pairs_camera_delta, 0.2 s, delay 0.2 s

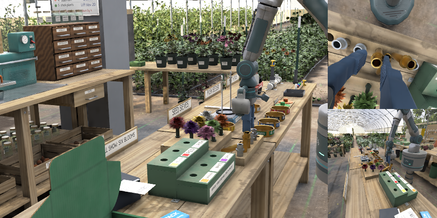R 338 81 1769, 3 97 23, -42 22 -88, 36. Base. Camera 613, -3 -97 -23

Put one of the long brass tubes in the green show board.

position x=+0 y=+0 z=+0 grip=-21 | base forward=+0 left=+0 turn_left=+0.0
